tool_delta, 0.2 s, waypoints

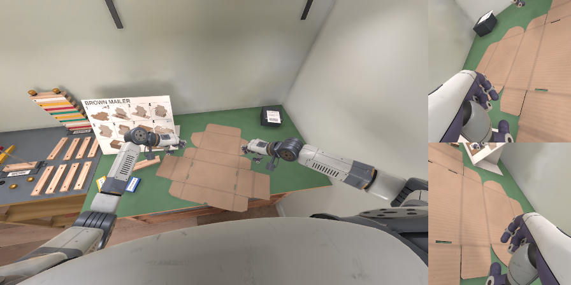R 177 627 363, -11 99 8, -75 -14 65, 22, tips 16 20 107, 17 70 108, 6 44 75, -10 40 66, -21 39 60. L -188 628 398, 12 99 6, -86 14 -48, 22, tips 16 -20 107, 17 -70 108, 6 -44 75, -10 -40 66, -21 -39 60. Base. Head -9 54. Camera 704, 0 81 58, 100 0 0

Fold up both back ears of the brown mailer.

R486487525499498510490t501506498i501494498m500500498r500500499l500501499 L478468530500501510490t501494498i501505498m500500498r500499499l501500499 B500500500 E500500
